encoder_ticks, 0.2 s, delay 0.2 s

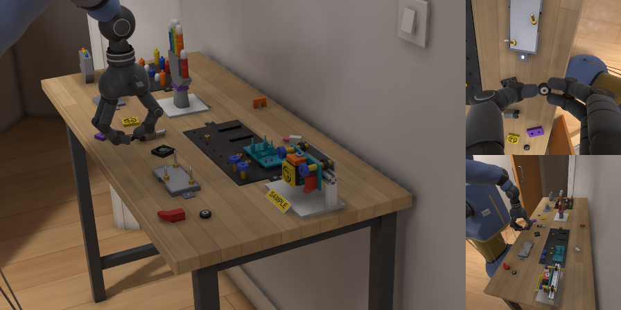R joints 138 29 -115 133 -61 30 -5, 526 -73 71, 0 1 -100, -95 -30 0, 14, tips 0 -20 158, 15 16 160, -15 17 160. Torso joints 404. Base. Camera 449 -1667 759, 17 89 -42, 98 -21 -5
3616,2376,737,3557,1350,2387,1988,14,0,-20,158,15,16,160,-15,17,160,404,0,0,2048

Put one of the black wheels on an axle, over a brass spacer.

3628,2441,658,3496,1306,2386,1826,0,0,-18,158,15,14,159,-15,14,159,404,0,0,2048
